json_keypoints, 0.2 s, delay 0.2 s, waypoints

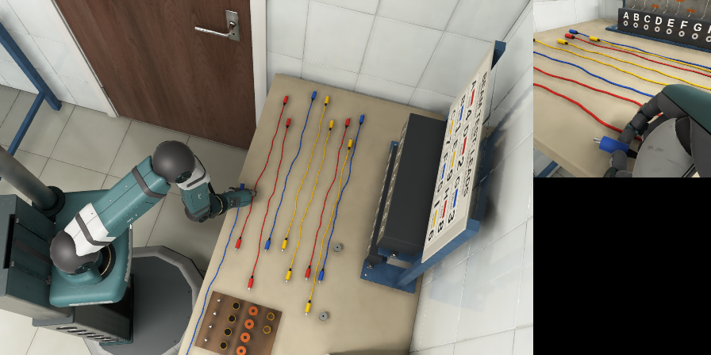R 468 265 837, 8 59 -80, 98 -18 -3, 2, tips 18 34 106, 18 58 108, 6 45 63. Base. Camera 510 -343 2420, 3 38 -93, 100 -8 -1
{"arm": {"points": [457.5, 194.2, 933.4, 457.0, 266.7, 837.2, 478.3, 262.9, 836.6], "thumb": [17.6, 34.4, 105.7], "index": [18.4, 57.5, 108.0], "middle": [6.4, 44.6, 63.2]}, "base": [0.0, 0.0, 0.000]}

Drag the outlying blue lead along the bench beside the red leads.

{"arm": {"points": [503.5, 272.6, 940.4, 494.4, 348.3, 847.2, 514.0, 345.3, 845.0], "thumb": [18.6, 42.9, 101.2], "index": [20.4, 47.5, 102.5], "middle": [6.4, 43.6, 64.4]}}
